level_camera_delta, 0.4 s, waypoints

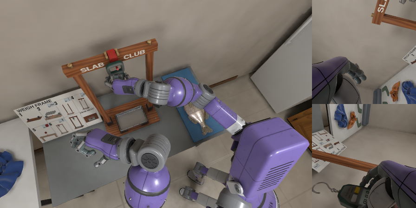R -132 617 387, -33 44 83, -93 -1 -36, 45, tips 14 20 127, 25 79 126, 3 81 126, -10 41 66. L -185 531 72, -65 67 -34, 69 35 -63, 70, tips 15 -4 125, 23 -89 126, 7 -89 125, -10 -40 66. Base. Camera 1946, 3 92 40, 100 -3 0

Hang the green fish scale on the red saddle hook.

R500502499500500500485t501519496i499491499m500492499r500500499 L500500500t500500500i500500500m500499500r500500499 B500500500
